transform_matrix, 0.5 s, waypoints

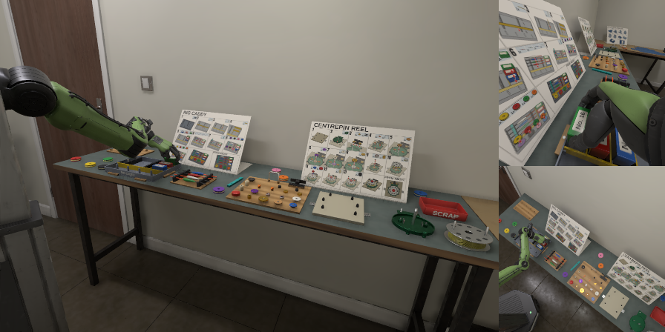R 390 -677 56, 17 -41 -90, -90 -44 3, 60, tips 15 9 125, 24 84 126, 6 84 126, -10 43 56. Base. Camera -808 -128 455, 71 -63 -32, -66 -75 3
matrix: 0.402 -0.899 0.173 0.390 -0.800 -0.437 -0.410 -0.677 0.444 0.026 -0.896 0.056; gripper: 0.060; thumb: 0.015 0.009 0.125; index: 0.024 0.084 0.126; middle: 0.006 0.084 0.126; ring: -0.010 0.043 0.056
base: 0.000 0.000 0.000

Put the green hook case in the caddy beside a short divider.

matrix: 0.404 -0.897 0.177 0.390 -0.798 -0.440 -0.411 -0.676 0.447 0.025 -0.894 0.049; gripper: 0.045; thumb: 0.016 0.019 0.124; index: 0.024 0.078 0.125; middle: 0.007 0.079 0.125; ring: -0.010 0.042 0.056
